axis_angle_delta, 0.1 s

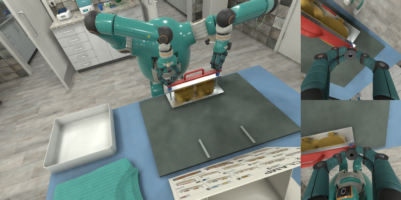R 400 -7 165, 0 -1 -100, 4 -100 1, 20, tips 0 -18 145, 12 18 146, -12 18 146. L 351 257 164, -1 0 -100, -65 76 0, 20, tips 0 20 145, 12 -17 146, -12 -18 146. Base. Camera 1050 -49 686, -71 -8 -70, 6 98 -18

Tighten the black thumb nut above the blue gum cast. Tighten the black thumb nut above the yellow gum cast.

right position: 0.0 -0.1 0.0; gripper: 0.5; thumb: 0.0 1.4 -0.6; index: 0.0 -1.2 -0.4; middle: 0.0 -1.2 -0.5
left position: 0.0 -0.1 0.1; rotation: -0.86 0.01 0.50 0.3; gripper: 0.5; thumb: 0.0 -1.5 -0.7; index: 0.0 1.2 -0.5; middle: 0.0 1.2 -0.4
base: 0.0 0.0 0.0
